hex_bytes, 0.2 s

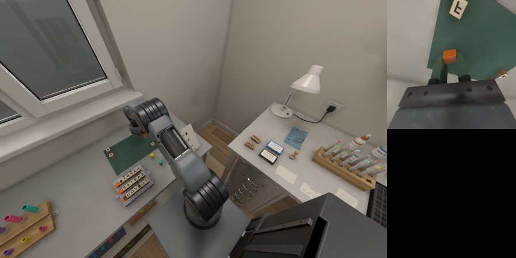R -335 668 542, -1 100 -1, -25 -1 -97, 23. Base. Camera 742, 0 75 66, 100 0 0

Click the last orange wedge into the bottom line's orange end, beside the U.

8639B77D17EC8216C5DA3800800800
